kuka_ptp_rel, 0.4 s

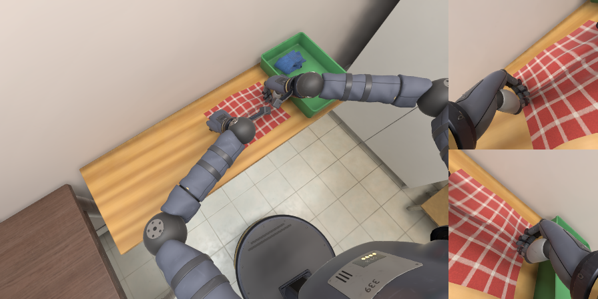R joints 74 41 -90 89 48 -54 55, 637 -178 14, 0 0 -100, 99 12 1, 0, tips 16 41 123, 24 52 125, 4 51 123, -10 42 57, -22 42 51. L joints 67 19 -81 87 32 -80 77, 611 32 14, 1 -1 -100, -99 -13 -1, 0, tips 15 -39 123, 23 -53 125, 6 -53 124, -10 -42 56, -22 -42 51. Torso joints 639. Base. Camera 303 191 751, 31 -16 -94, -48 -88 -1

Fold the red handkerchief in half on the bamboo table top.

R: PTP_REL {A1 -0.01, A2 0.00, A3 0.00, A4 -0.07, A5 0.04, A6 0.05, A7 -0.06}
R: SET_thumb({thumb_x -0.5, thumb_y 1.0, thumb_z 0.7})
R: SET_index({index_x -0.5, index_y -1.0, index_z -0.3})
R: SET_middle({middle_x 0.5, middle_y -1.2, middle_z 0.1})
L: PTP_REL {A1 0.01, A2 -0.06, A3 -0.01, A4 -0.09, A5 0.01, A6 0.02, A7 -0.03}
L: SET_thumb({thumb_x 0.0, thumb_y -1.1, thumb_z 0.0})
L: SET_middle({middle_x 0.3, middle_y 1.2, middle_z -0.2})
